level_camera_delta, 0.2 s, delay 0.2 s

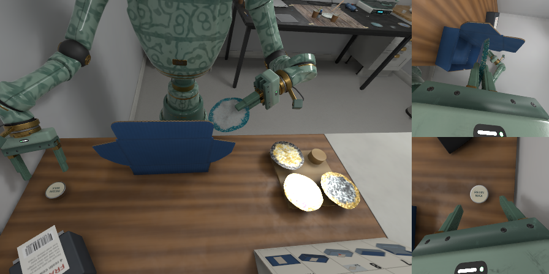R -427 522 251, 17 85 -49, -94 -1 -33, 84. L 133 367 402, -81 43 -40, -41 -90 -16, 8. Base. Camera 1395, 7 79 61, 100 -8 0

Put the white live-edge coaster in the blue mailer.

R500500500500500500500 L384557498502515487499 B500500500
